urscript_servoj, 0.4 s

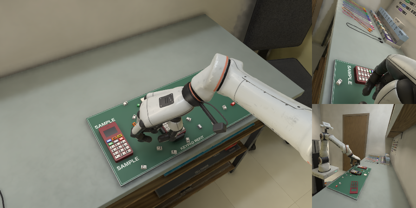R joints 11 7 104 23 75 -113, 578 54 52, 2 6 -100, 45 89 6, 4, tips 24 48 155, 26 85 156, 9 61 105, -14 57 94, -30 56 85. Torso joints 331. Base. Camera 262 267 688, 53 -35 -77, -50 -86 5
servoj([0.1893, 0.1227, 1.8236, 0.4082, 1.3097, -1.9808])
rq_move(248)
set_thumb([0.024, 0.048, 0.155])
set_index([0.026, 0.085, 0.156])
set_middle([0.009, 0.061, 0.105])
set_ring([-0.014, 0.057, 0.094])
set_little([-0.030, 0.056, 0.085])
set_torso([0.331])
set_base([0.000, 0.000, 0.0000])

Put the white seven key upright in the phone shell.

servoj([0.0603, -0.0616, 2.0881, 0.5519, 0.9742, -1.6989])
rq_move(249)
set_thumb([0.024, 0.049, 0.155])
set_ring([-0.014, 0.058, 0.093])
set_little([-0.030, 0.055, 0.084])
set_base([0.000, 0.000, -0.0001])
